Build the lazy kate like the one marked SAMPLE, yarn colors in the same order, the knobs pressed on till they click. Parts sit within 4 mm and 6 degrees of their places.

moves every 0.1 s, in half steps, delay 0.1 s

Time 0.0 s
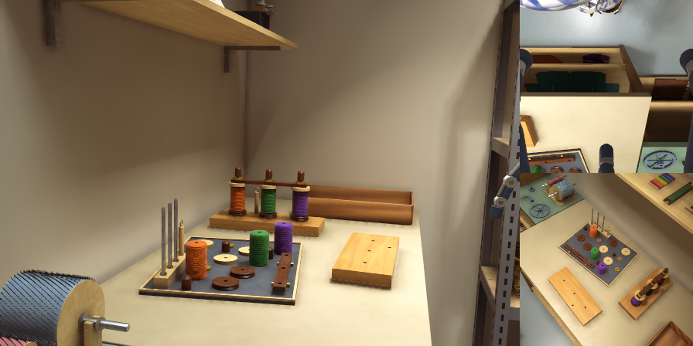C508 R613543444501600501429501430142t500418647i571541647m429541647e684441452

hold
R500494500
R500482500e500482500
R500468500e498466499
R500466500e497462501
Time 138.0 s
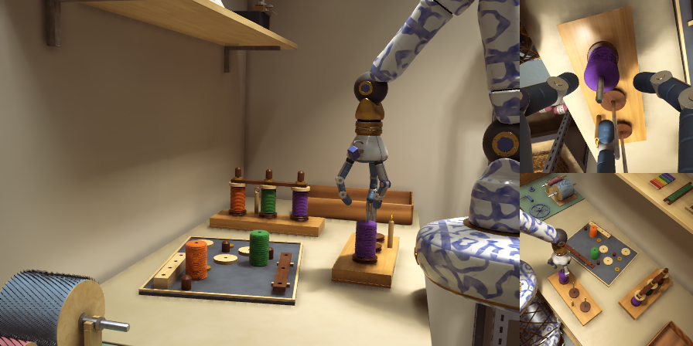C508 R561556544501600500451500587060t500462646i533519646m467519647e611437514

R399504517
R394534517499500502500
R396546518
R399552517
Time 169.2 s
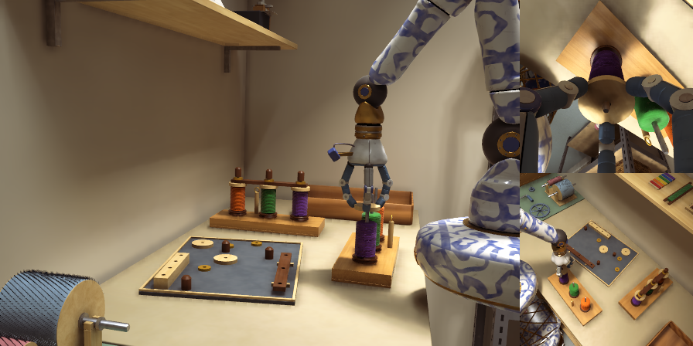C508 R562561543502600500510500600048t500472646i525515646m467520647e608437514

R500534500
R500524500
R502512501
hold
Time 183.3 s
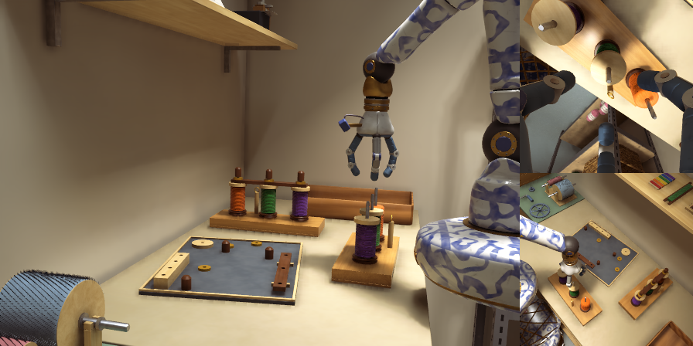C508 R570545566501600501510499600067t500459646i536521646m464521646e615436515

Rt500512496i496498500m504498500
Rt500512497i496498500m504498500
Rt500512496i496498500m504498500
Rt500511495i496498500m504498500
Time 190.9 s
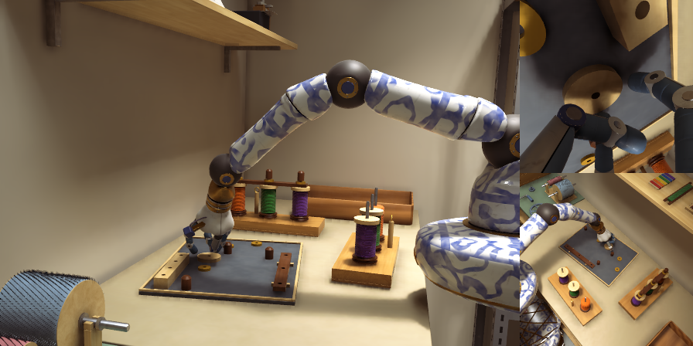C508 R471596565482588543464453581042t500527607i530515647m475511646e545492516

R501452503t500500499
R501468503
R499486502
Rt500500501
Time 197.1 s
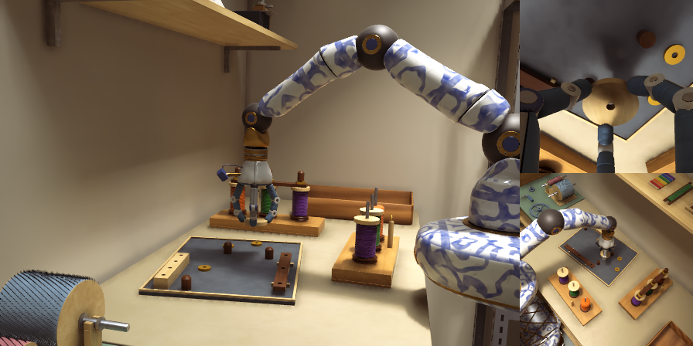C508 R501576570500600500502500600049t500475645i527516646m464519646e564471540

R600458526e565442500
R598460525499502497500e564446498
R598460525e565450496
R598460525
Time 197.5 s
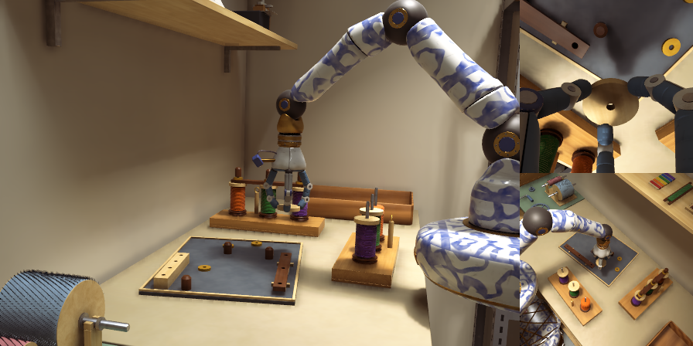C508 R522568575500600500502500600049t500475645i527516646m464519646e579458540

R599460528
R599460528
R600458526
R598458525501500498500
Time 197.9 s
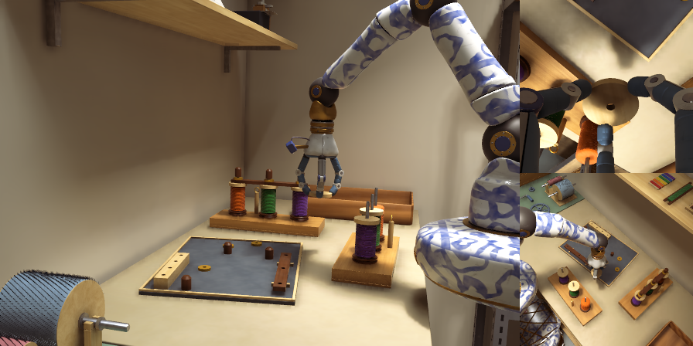C508 R542559580500600500503500600049t500475645i527516646m464519646e592448537

R597460527
R595460526
R594464526
R584484522t500506498i490498498m513492497
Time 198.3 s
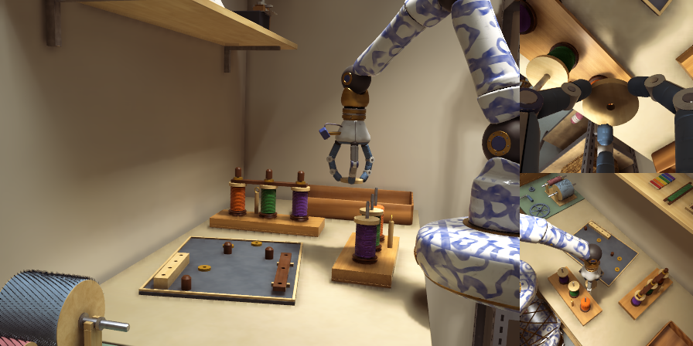C508 R563551586500600500503500600049t500475645i527516646m464519646e604442532

R569504517
R545518513
R525520507m514492496
R510514502501500498500
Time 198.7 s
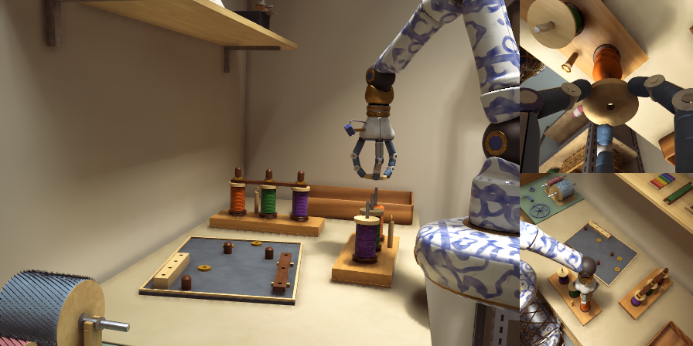C508 R577550589500600500503500600049t500475645i526517646m464519646e610440531

R504504502
R500500500501500498500
hold
hold
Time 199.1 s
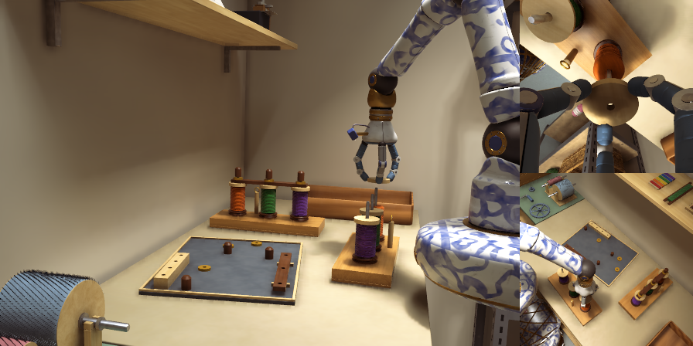C508 R579552590501600500503500600049t500475645i526517646m464519646e609441532

R495504498t499506498i492497497m514493496
R491508496503500499500
R491508496
R493506495503500499500
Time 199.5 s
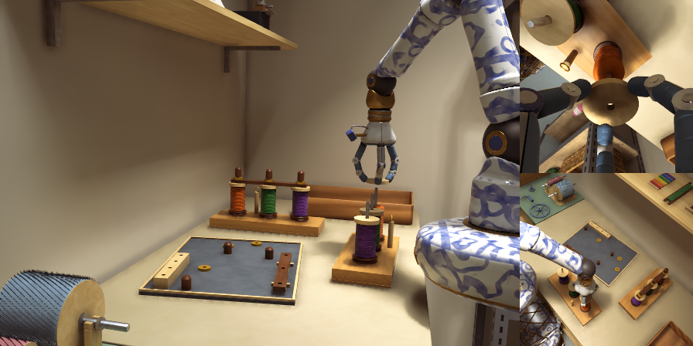C508 R578553589501600501503499600049t500475645i527516646m464519646e609441532

hold
R498502499
R500504500
R500508500t499506498i491499498m514492496
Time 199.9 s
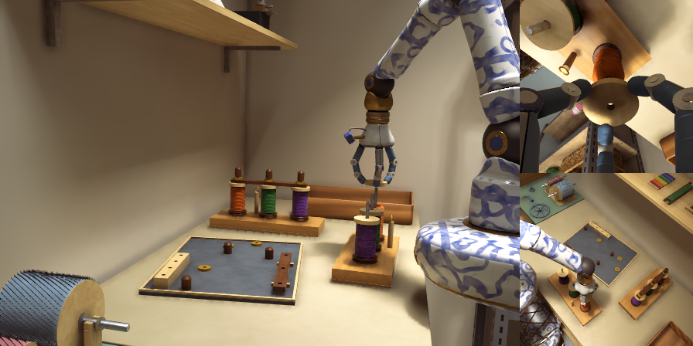C508 R577554589502600502503498600049t500475645i527516646m464519646e608441532

R500510500
R500510500
R500510500
R500508500
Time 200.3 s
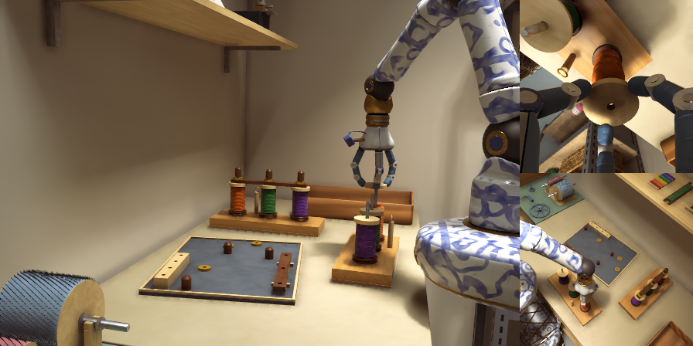C508 R577556589502600502503498600049t500475645i527517646m464519646e608441533

R500508500
hold
hold
R500494500
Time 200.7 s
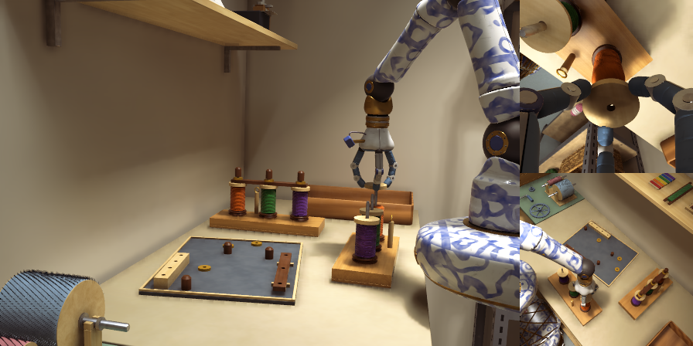C508 R577556589502600502503498600049t500475645i527517646m465519645e607442533

R500482500
R500476500
R500478500
R500488500
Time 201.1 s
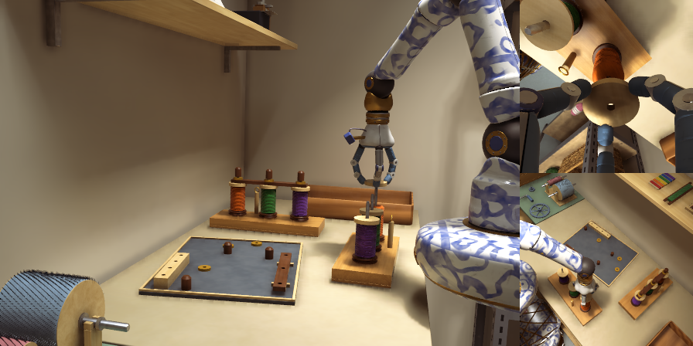C508 R577553589502600502503498600049t500475646i527517646m465519646e608441531

hold
hold
R500508500496500500500
R502518501494500499500
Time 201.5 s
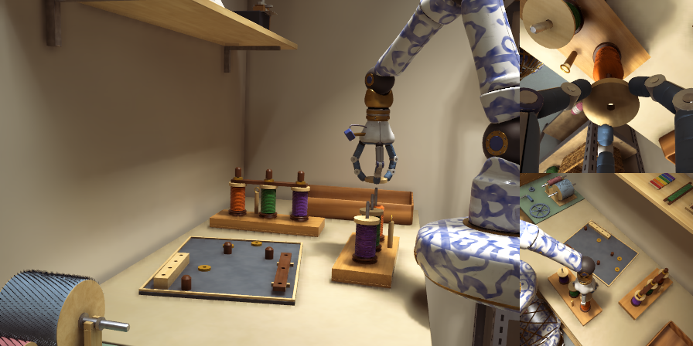C508 R577552589502600502503498600049t500475646i527517646m465519646e609440530

R501520503
R499516502
R500514500
R501512498
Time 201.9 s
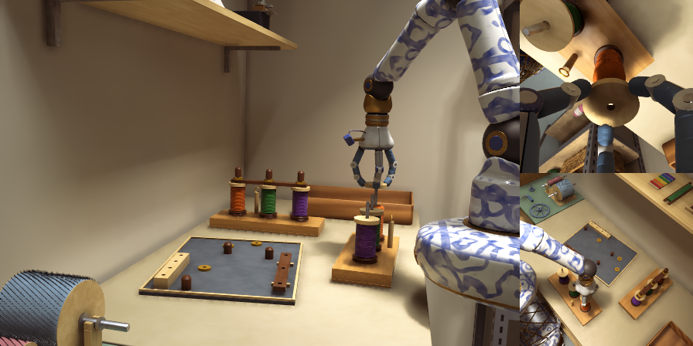C508 R577556589502600499503501600049t500475646i527517646m465519646e607442534

hold
R500506500
hold
hold
R500494500
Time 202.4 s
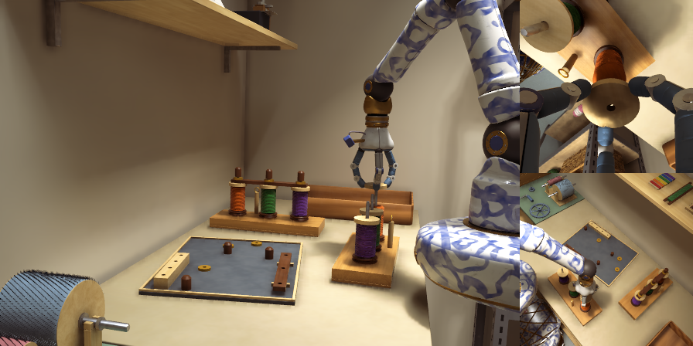C508 R577556589502600499503501600049t500475645i527517646m465519645e607442534

R500482500
R500478500
R501478498
R500486500
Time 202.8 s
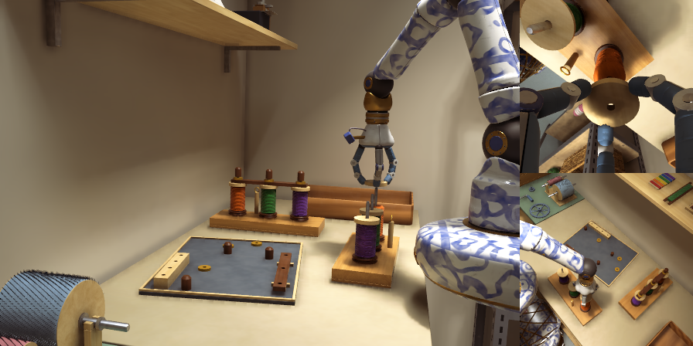C508 R577553589502600499503501600049t500475646i527517646m465519646e608441532

Rt499506498m513492497
hold
hold
R499510502497500501500
R499520502
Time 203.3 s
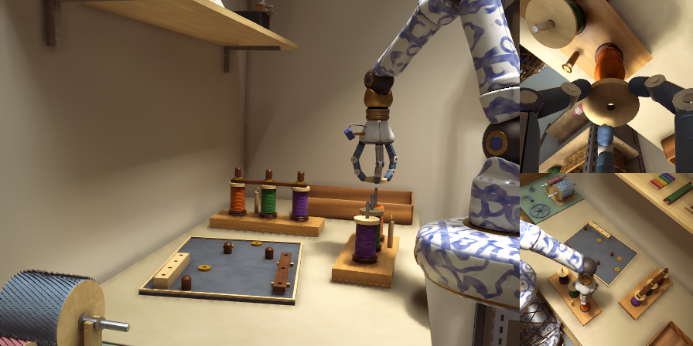C508 R577552589502600499503501600049t500475646i527517646m464519646e608441532

R498520504498500499500
R500516500
R500514500
R500512500
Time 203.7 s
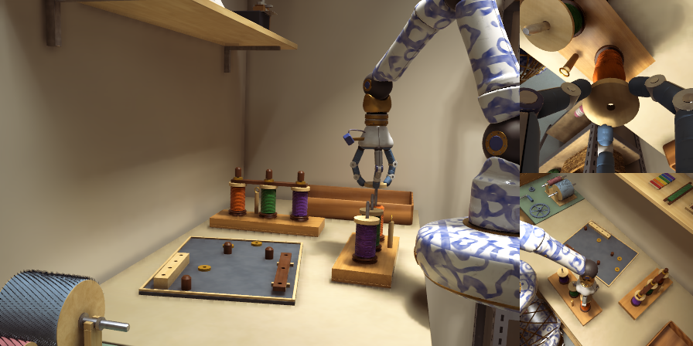C508 R577555589502600498503502600049t500475646i527517646m464519646e607442534

hold
R500508500
hold
hold
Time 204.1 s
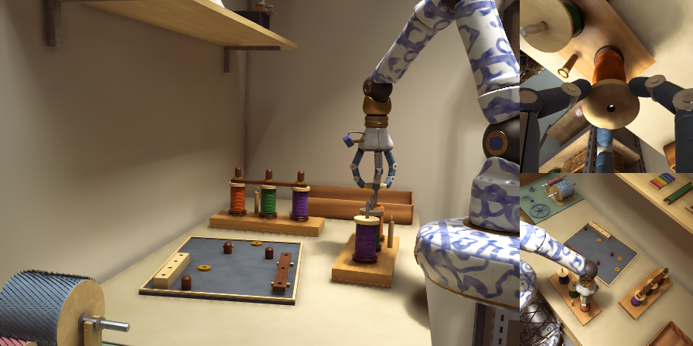C508 R577556589502600498503502600049t500475645i526517646m464519645e607442535

R500494500
R500482500
R500476500t499506498i492496498m514492497
R500478500
